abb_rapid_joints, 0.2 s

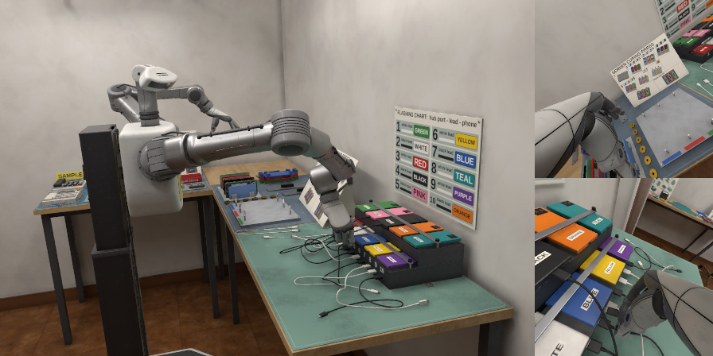R joints 92 57 -109 92 -100 72 -26, 631 -280 67, 22 24 -95, -4 -97 -25, 0, tips 18 44 124, 20 57 125, 7 49 68, -11 47 60. L joints 78 138 -73 129 -70 52 -169, 355 449 333, 0 0 -100, -100 0 0, 104, tips 9 10 133, 25 -112 135, 6 -113 135, -11 -113 131. Torso joints 711. Base. Camera 87 -1536 633, 22 95 -24, 97 -24 -5
T_ROB_R: MoveAbsJ [92.3,56.9,-108.7,91.8,-99.8,72.3,-26.3], vmax, fine, tool0;
T_ROB_R: g_MoveTo 0.0;
T_ROB_R: Set_thumb [18.4,43.7,123.6];
T_ROB_R: Set_index [20.1,57.3,124.6];
T_ROB_R: Set_middle [6.8,48.9,68.1];
T_ROB_R: Set_ring [-10.9,46.8,60.2];
T_ROB_L: MoveAbsJ [77.6,138.4,-72.7,128.6,-70.3,52.1,-169.4], vmax, fine, tool0;
T_ROB_L: g_MoveTo 103.7;
T_ROB_L: Set_thumb [8.8,9.9,133.1];
T_ROB_L: Set_index [24.9,-112.4,134.8];
T_ROB_L: Set_middle [6.5,-112.6,135.3];
T_ROB_L: Set_ring [-11.4,-113.2,131.3];
Set_torso [711.1];
Set_base [0.0,0.0,0.0];

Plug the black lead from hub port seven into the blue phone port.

T_ROB_R: MoveAbsJ [92.4,57.3,-108.7,92.8,-100.2,72.3,-25.5], vmax, fine, tool0;
T_ROB_R: Set_thumb [19.4,54.7,118.7];
T_ROB_R: Set_index [21.2,49.0,120.2];
T_ROB_R: Set_middle [6.8,49.0,68.1];
T_ROB_R: Set_ring [-10.9,46.4,60.6];
T_ROB_L: MoveAbsJ [77.7,138.6,-72.8,128.7,-70.2,52.1,-169.5], vmax, fine, tool0;
Set_base [0.1,0.0,0.0];
